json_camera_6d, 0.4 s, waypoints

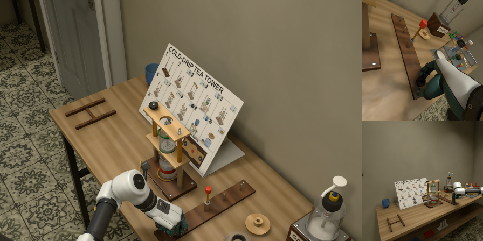R -35 323 1312, -1 74 67, 98 12 -12, 34, tips 15 23 125, 24 71 125, 6 72 126, -10 40 66, -21 39 60. Base. Camera 1148, 0 -74 -67
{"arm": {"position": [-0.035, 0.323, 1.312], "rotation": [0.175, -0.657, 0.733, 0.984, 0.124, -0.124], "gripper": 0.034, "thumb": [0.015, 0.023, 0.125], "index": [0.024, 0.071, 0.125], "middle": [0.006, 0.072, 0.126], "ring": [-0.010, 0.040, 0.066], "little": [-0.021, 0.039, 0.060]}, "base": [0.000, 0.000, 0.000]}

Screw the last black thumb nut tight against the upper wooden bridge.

{"arm": {"position": [-0.035, 0.324, 1.313], "rotation": [0.165, -0.664, 0.729, 0.986, 0.111, -0.123], "gripper": 0.008, "thumb": [0.016, 0.041, 0.120], "index": [0.023, 0.061, 0.124], "middle": [0.006, 0.061, 0.123], "ring": [-0.010, 0.040, 0.063], "little": [-0.021, 0.039, 0.057]}, "base": [0.000, 0.000, 0.000]}
